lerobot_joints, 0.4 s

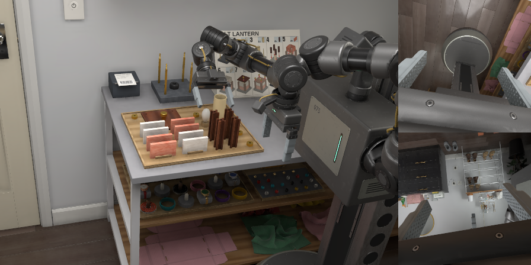R joints 49 80 -20 125 -63 48 -116, 374 -301 213, 2 86 -51, -99 -3 -10, 110. L joints 161 15 -122 117 -45 56 -164, 370 112 307, 0 0 -100, 0 -100 0, 110. Torso joints 570. Base. Camera 967 1039 982, -32 -79 -52, -94 33 8
{"right_j1.pos": 49.4, "right_j2.pos": 79.7, "right_j3.pos": -19.7, "right_j4.pos": 124.9, "right_j5.pos": -63.2, "right_j6.pos": 48.2, "right_j7.pos": -116.4, "right_grip.pos": 100, "left_j1.pos": 161.4, "left_j2.pos": 14.6, "left_j3.pos": -122.5, "left_j4.pos": 117.0, "left_j5.pos": -45.3, "left_j6.pos": 56.2, "left_j7.pos": -164.5, "left_grip.pos": 100, "t1.pos": 570.1, "forward.pos": 0.0, "left.pos": 0.0, "turn_left.pos": 0.0}

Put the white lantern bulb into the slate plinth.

{"right_j1.pos": 29.2, "right_j2.pos": 93.4, "right_j3.pos": -4.1, "right_j4.pos": 122.6, "right_j5.pos": -62.4, "right_j6.pos": 49.0, "right_j7.pos": -110.3, "right_grip.pos": 100, "left_j1.pos": 161.4, "left_j2.pos": 14.5, "left_j3.pos": -122.5, "left_j4.pos": 116.9, "left_j5.pos": -45.4, "left_j6.pos": 56.3, "left_j7.pos": -164.6, "left_grip.pos": 100, "t1.pos": 569.4, "forward.pos": -0.2, "left.pos": 0.0, "turn_left.pos": 0.0}
